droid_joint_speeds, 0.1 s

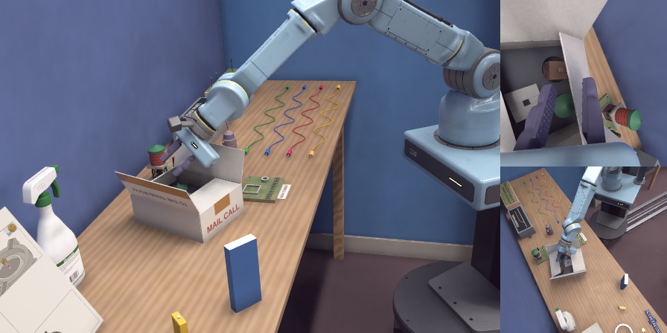R joints -8 52 -11 79 23 -1 110, 820 -7 139, 77 -10 -63, 47 -58 66, 30. Torso joints 471. Base. Camera 928 1112 642, -23 -87 -44, -95 29 -8

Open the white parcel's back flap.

[0.08, 0.08, 0.09, -0.04, 0.01, -0.14, 0.00, 0.58, -0.001, 0.000, 0.000, 0.00]
